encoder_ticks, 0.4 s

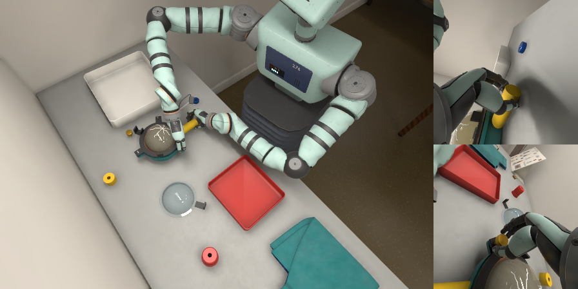R joints 88 70 -84 108 99 -45 17, 526 -150 88, 0 -1 -100, 59 81 -1, 30, tips 14 18 104, 19 61 106, 3 60 105. L joints 72 16 -77 95 43 -34 12, 405 -215 21, 36 -38 -85, 17 92 -34, 25, tips 15 -19 104, 20 -56 105, 6 -57 105. Torso joints 195. Base. Camera 810 274 979, -36 -32 -88, -67 74 1
3052,2842,1093,3279,3175,1540,2242,30,14,18,104,19,61,106,3,60,105,2867,2229,1174,3127,2541,1663,2187,25,15,-19,104,20,-56,105,6,-57,105,195,0,0,2048

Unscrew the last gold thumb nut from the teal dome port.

3097,2790,1057,3394,2857,1229,3165,32,14,17,104,18,62,106,3,61,105,2866,2230,1175,3126,2541,1666,2186,10,23,-72,66,15,-21,84,4,-34,93,195,0,0,2048
